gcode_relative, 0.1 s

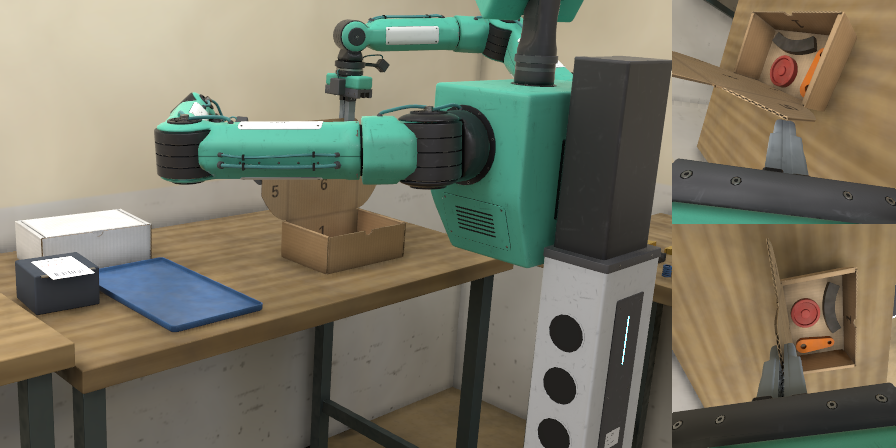R 596 -55 285, 0 1 -100, -100 1 0, 2. L 618 178 184, -20 -70 -68, -18 71 -68, 0. Base. Camera -840 1308 571, 71 -66 -25, -67 -74 5

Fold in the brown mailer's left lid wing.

T1 G91 G1 X-0.3 Y0.7 Z0.2 A-0.2 B0.2 C0.0 S0.0
T2 G91 G1 X-17.9 Y-4.7 Z0.5 A0.0 B-3.9 C0.0 S0.5
